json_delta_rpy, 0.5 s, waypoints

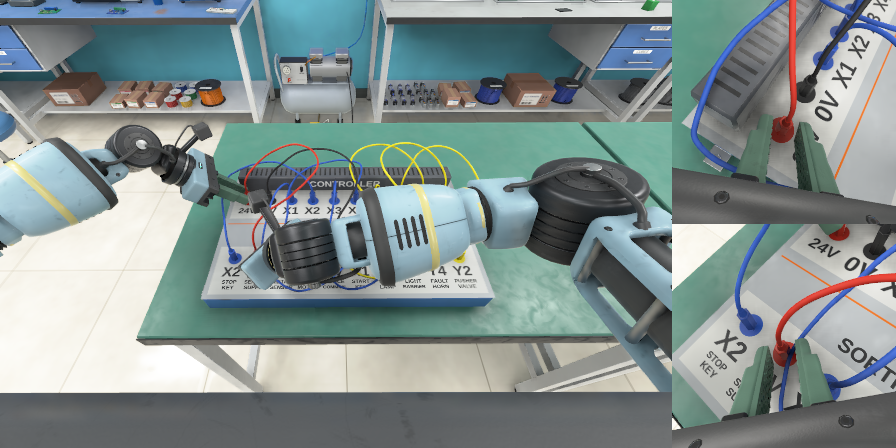R 449 139 919, 45 50 -74, 78 -63 5, 21. L 606 206 918, 23 -64 -73, -93 -35 2, 21. Base. Head 0 51. Camera 160 0 1365, 63 0 -78, 0 -100 0

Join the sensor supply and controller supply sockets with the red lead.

{"right": {"position": {"x": -13.4, "y": -39.0, "z": 64.6}, "rotation": {"roll": 0.4, "pitch": -0.3, "yaw": -0.4}}, "left": {"position": {"x": -9.9, "y": 27.1, "z": 65.8}, "rotation": {"roll": -0.5, "pitch": 0.0, "yaw": 0.0}}, "base": {"forward": 0.0, "left": -0.1, "turn_left": 0.0}}
